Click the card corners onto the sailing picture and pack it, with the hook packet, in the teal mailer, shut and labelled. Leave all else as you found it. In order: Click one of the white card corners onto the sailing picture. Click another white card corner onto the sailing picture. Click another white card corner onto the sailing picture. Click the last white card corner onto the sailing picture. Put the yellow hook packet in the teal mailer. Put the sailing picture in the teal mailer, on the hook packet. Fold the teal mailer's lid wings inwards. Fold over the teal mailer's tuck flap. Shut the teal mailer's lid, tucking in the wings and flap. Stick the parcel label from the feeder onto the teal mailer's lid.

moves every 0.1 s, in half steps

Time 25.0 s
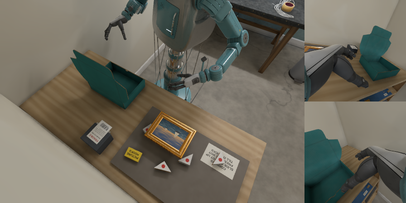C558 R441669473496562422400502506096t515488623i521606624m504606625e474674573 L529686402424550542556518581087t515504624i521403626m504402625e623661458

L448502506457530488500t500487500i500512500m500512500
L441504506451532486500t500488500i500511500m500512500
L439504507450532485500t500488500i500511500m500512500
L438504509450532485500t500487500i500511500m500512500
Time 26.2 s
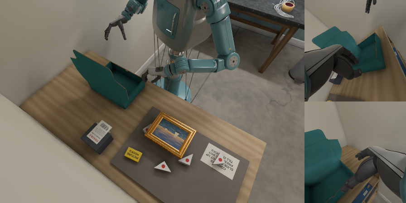C558 R441669473496562422400502506096t515488623i521606624m504606625e474674573 L494691406466594500593534490023t516470622i521434624m504429624e601666420

L441508513451532486500t499509502i500494501
L441508513449532487500
L443510512449534487500m500498501
L444518508454532486500
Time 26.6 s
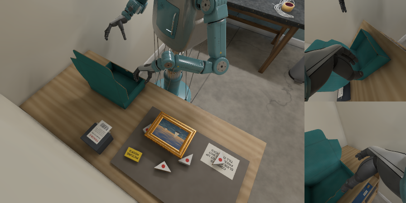C558 R441669473496562422400502506096t515488623i521606624m504606625e474674573 L481693407472591469589512456035t515478624i521429625m504428625e586667413

L447528500460528487500i500499500
L458534494473518494500
L476534489488508497500
L490524490
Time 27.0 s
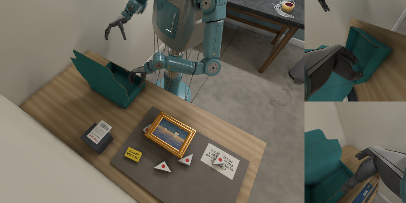C558 R441669473496562422400502506096t515488623i521606624m504606625e474674573 L474700405473587458584499445036t515479624i521428625m504428626e576668411

hold
hold
hold
hold
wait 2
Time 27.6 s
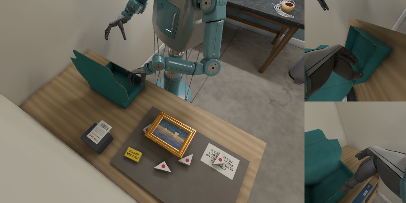C558 R441669473496562422400502506096t515488623i521606624m504606625e474674573 L473700405473587458584500445036t515479624i521428625m504428626e575668411

L497514493
L492528487
L488536485
L488534485499500502500
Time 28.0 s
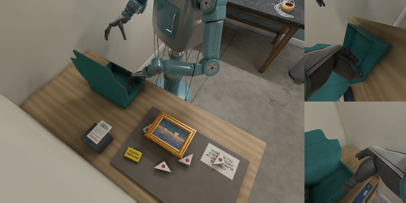C558 R441669473496562422400502506096t515488623i521606624m504606625e474674573 L472706403473587458584500445036t515479624i521428625m504428626e574668412

L490534483
L490532486
L494520491
hold
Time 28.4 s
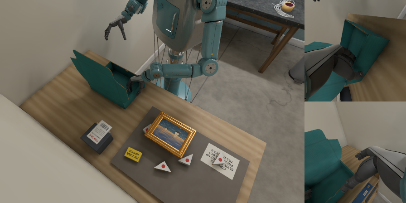C558 R441669473496562422400502506096t515488623i521606624m504606625e474674573 L470711400472586458584500445036t515479624i521428625m504428626e573668412

hold
L500500500
hold
Lt500494500i500504500m500506500
hold
L498500499501502498500i500504500m500506500
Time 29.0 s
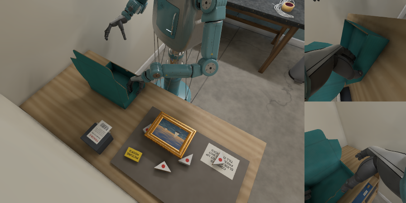C558 R441669473496562422400502506096t515488623i521606624m504606625e474674573 L470711400472586458584500445029t515475624i521431625m504432626e573668412

Lt500495500i500504500m500506500
Lt500496500i500504500m500506500
L500500500t500496500i500504500m500506500
L491500506t500496500i500504500m500506500
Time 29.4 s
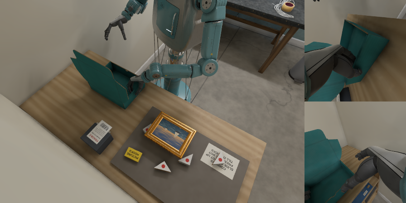C558 R441669473496562422400502506096t515488623i521606624m504606625e474674573 L470711400473587458583499445017t515470624i521436625m504439626e572668412

L473500518t500495500i500504500m500506500
L459500528t500495500i500504500m500506500
L455500530t500500499i500504500m500506499
L465500522i500505500m500504499e467512521
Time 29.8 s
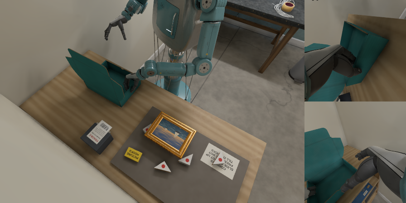C558 R441669473496562422400502506096t515488623i521606624m504606625e474674573 L462711405473587458583499445010t515468625i521440625m504445626e566670415

L482500512i500505500m500501499
Li500505500
Li500505500m500499500
Lt500500501i500505500
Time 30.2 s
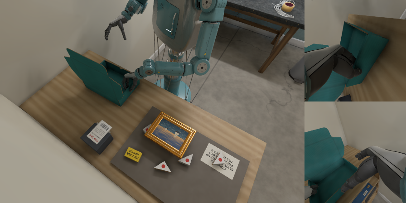C558 R441669473496562422400502506096t515488623i521606624m504606625e474674573 L460711406473587458583499445009t515469624i521446626m504446625e563671416

Li500503500
Lt500501500i500499500m500497500
Lt500502499i500491500m500491500
Lt500503500i500484501m500488500
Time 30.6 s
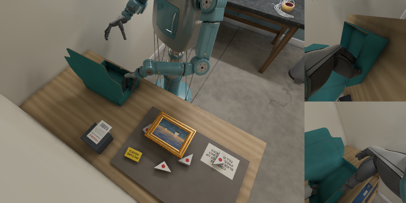C558 R441669473496562422400502506096t515488623i521606624m504606625e474674573 L461711406473587458583500445014t515471624i521443626m504440625e563671416

Lt500503500i500488500m500490500
Li500493499
hold
hold
hold
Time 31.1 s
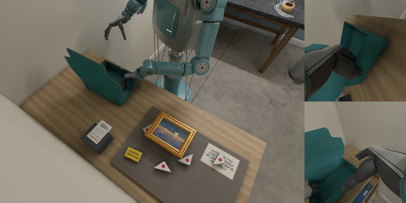C558 R441669473496562422400502506096t515488623i521606624m504606625e474674573 L461711406473587458583500445025t515473624i521433625m504433625e563671416

hold
hold
R491504503508494510500t500505501i500495501m500494500 L509474511501498503500t500506500i500495500m500494500
R482508505515490520500t500511501i500489501m500489500 L517448521502496504500t500511500i500489500m500489500
R474510509521484529500t500508501i500493501m500488500 L524436519509484511500t500516500i500484500m500484500
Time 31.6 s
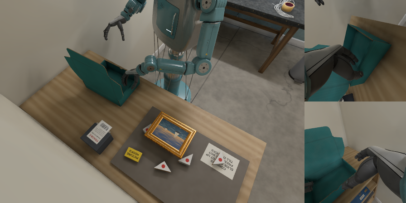C558 R439670473494567426400493501088t515495624i521597626m504599625e472672574 L463704409472587459584502447040t515480624i521426625m504425625e565671416

R472512510525482534500t500506500i500495500m500495500 L524438507520470521500t500518500i500482500m500483500
R468516512527480538500t500501500i500499500 L522448496528462526500t500517500i500484500m500484500
R466516511529480539500t500510501i500493501m500498500e462466527 L518456488529458529500
R466516511529478539500t500502500i500499500m500498500 L516462484529458529500
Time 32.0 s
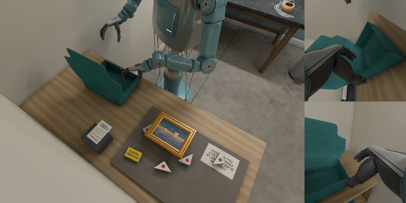C558 R431673476484578439407467483077t515502625i521593626m504595625e465667580 L467694408465588467593527474076t515498625i521408625m504408625e573675423

R466516511529478539500t500507501i500497500 L517464482527458531500
R468518512529478539500t500514500i500492500m500495500 L518464484527458531500
R468518512529480539500t500498500i500500499m500499500 L518464484529456529500
R469518513529480536500t500494499m500501500 L517464485529458529500e504516568
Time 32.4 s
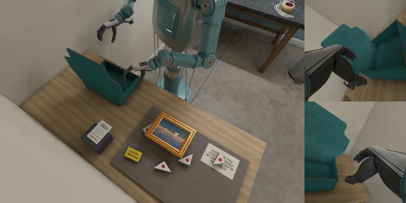C558 R424677479469583453423449461068t515508625i521589626m504591625e459660584 L470686405456586473587548511078t515500624i521407625m504407625e577679438

R471516511527480535500 L516466484527460528500e508508549
R476514508521484529500 L513472487520466523500e509504533
R482510505516488523500 L510478492515474517500e504502522
R491506503509494511500 L505490496509486508500
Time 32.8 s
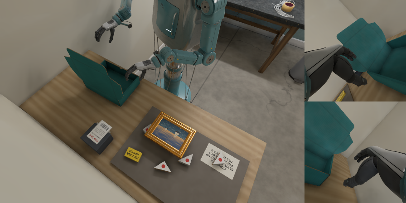C558 R419680481458582461439443445078t515500624i521593625m504594625e456656587 L473680403449582475574557536078t515500624i521407625m504407625e579681445

hold
R500500500500500500500
hold
hold
B500503504
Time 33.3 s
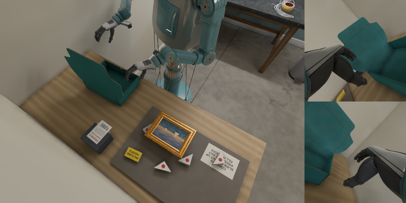C558 R419680481458582461439443445078t515500624i521593625m504594625e456656587 L473680402449582475573557537078t515500624i521407625m504407625e579681446

B501513515
B502528531
B502542546
B502552557
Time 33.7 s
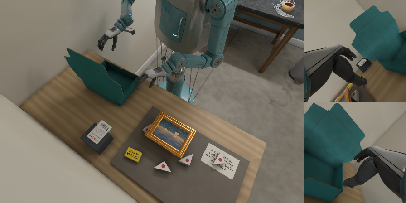C558 R427680462461582458444443440078t515500624i521593625m504594625e455656570 L487680388451582470570557543078t515500624i521407625m504407625e590681440

B501558564
B501560566
B501557564
B501552558
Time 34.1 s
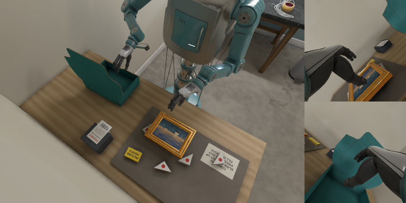C558 R458680414471582451459443429078t515500624i521593625m504594625e460656531 L533680355458582461559557557078t515500624i521407625m504407625e617681429

B501543548
B501530534
B501515518
hold
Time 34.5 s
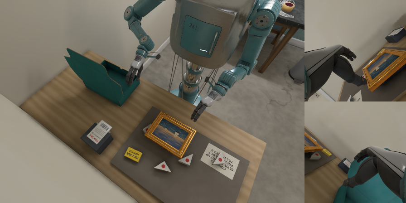C558 R473680397475582448465443426078t515500624i521593625m504594625e466656509 L553680345462582457553557562078t515500624i521407625m504407625e634681426

hold
hold
hold
hold
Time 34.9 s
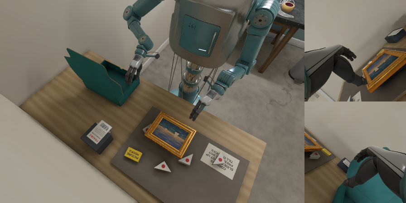C558 R472680398476582448465443426078t515500624i521593625m504594625e466656510 L552680345462582457554557562078t515500624i521407625m504407625e633681426

hold
hold
hold
hold
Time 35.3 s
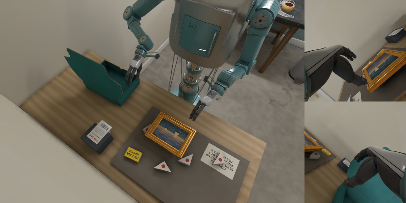C558 R472680398476582448465443426078t515500624i521593625m504594625e466656510 L552680345462582457554557562078t515500624i521407625m504407625e633681426

R500506500e514518505 L500506500
R500520500e539558510 L500520500e502518497
R500536500e560590512 L500536500e503534495
R500546500e568602510 L500546500e503544495
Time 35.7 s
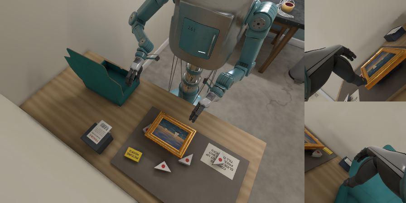C558 R472684398476582448465443426078t515500624i521593625m504594625e473666511 L552684345462582457554557562078t515500624i521407625m504407625e634684426

R498544499e567596504 L500544500e502546497
R500534500e566582499 L500534500e502538497
Re563558497 L500516500e502520497
hold
